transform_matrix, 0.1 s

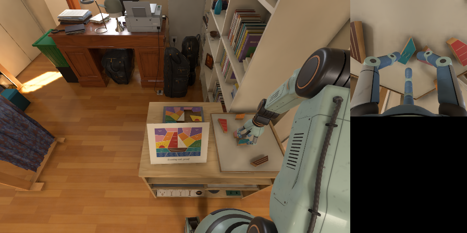R 448 -195 60, 0 0 -100, 99 12 0, 42, tips 0 -29 147, 25 14 147, -25 14 147. Base. Camera 43 209 798, 60 -1 -80, -1 -100 0
matrix: -0.121 0.993 -0.002 0.448 0.993 0.121 0.002 -0.195 0.002 -0.002 -1.000 0.060; gripper: 0.042; thumb: 0.000 -0.029 0.147; index: 0.025 0.014 0.147; middle: -0.025 0.014 0.147
base: 0.000 0.000 0.000

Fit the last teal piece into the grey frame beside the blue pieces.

matrix: -0.121 0.993 -0.002 0.448 0.993 0.121 0.001 -0.195 0.001 -0.002 -1.000 0.057; middle: -0.025 0.014 0.146
